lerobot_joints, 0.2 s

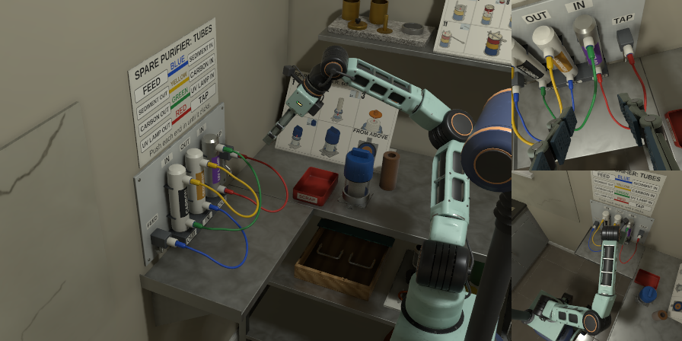R joints 84 61 117 89 112 -82 16, 553 -223 354, 55 2 -83, 3 -100 0, 60. Torso joints 323. Base. Camera -30 1148 1189, 36 -76 -54, -90 -43 0
{"j1.pos": 83.6, "j2.pos": 61.1, "j3.pos": 117.5, "j4.pos": 88.7, "j5.pos": 111.7, "j6.pos": -82.2, "j7.pos": 16.3, "grip.pos": 43, "t1.pos": 322.9, "forward.pos": 0.0, "left.pos": 0.0, "turn_left.pos": 0.0}

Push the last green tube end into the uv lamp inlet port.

{"done": true}
